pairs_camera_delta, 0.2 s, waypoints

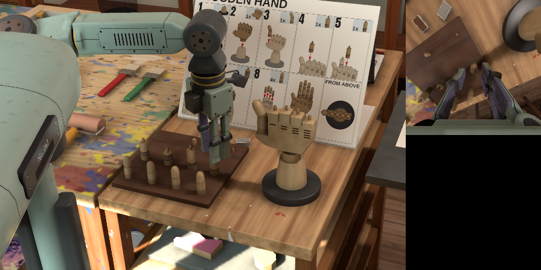R 19 25 1338, 6 85 53, 57 40 -71, 34. Base. Camera 799, -6 -85 -53

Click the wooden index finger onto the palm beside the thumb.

position x=+1 y=+20 z=+11 | base forward=+0 left=+0 turn_left=+0.0
